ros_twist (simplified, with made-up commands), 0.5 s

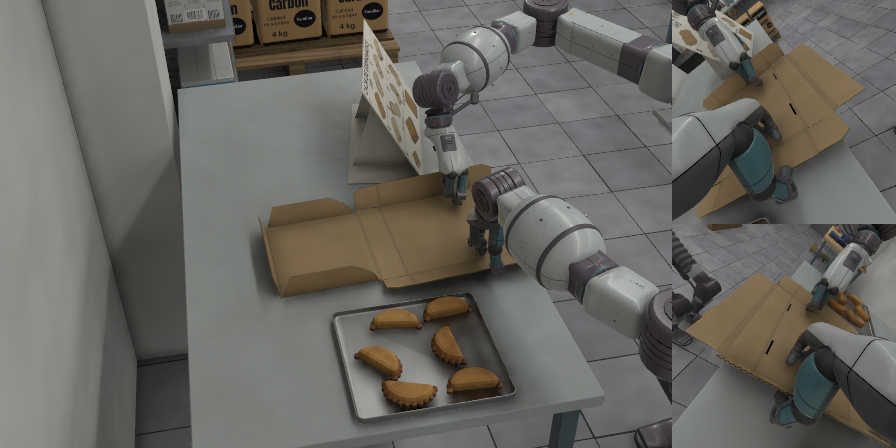R 647 -307 30, -1 -16 -99, 1 99 -16, 31, tips 24 23 136, 24 95 139, 9 54 93. L 643 -30 30, -1 16 -99, -5 99 16, 30, tips 23 -24 135, 24 -94 138, 8 -54 93. Base. Camera 1153 1310 1195, -11 -79 -60, -98 17 -5

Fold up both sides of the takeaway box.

right_twist: {linear: {x: 0.001, y: -0.051, z: -0.023}, angular: {x: 0.55, y: -0.01, z: -0.01}}
right_gripper: {position: 0.032}
right_thumb: {thumb_x: 0.000, thumb_y: -0.007, thumb_z: 0.002}
right_index: {index_x: 0.000, index_y: 0.000, index_z: 0.000}
right_middle: {middle_x: 0.000, middle_y: 0.000, middle_z: 0.000}
left_twist: {linear: {x: 0.000, y: 0.050, z: -0.024}, angular: {x: -0.54, y: -0.03, z: -0.01}}
left_gripper: {position: 0.031}
left_thumb: {thumb_x: 0.000, thumb_y: 0.007, thumb_z: 0.004}
left_index: {index_x: 0.000, index_y: 0.000, index_z: 0.000}
left_middle: {middle_x: 0.000, middle_y: 0.000, middle_z: 0.000}
cmd_vel: {linear: {x: 0.000, y: 0.000}, angular: {z: 0.000}}
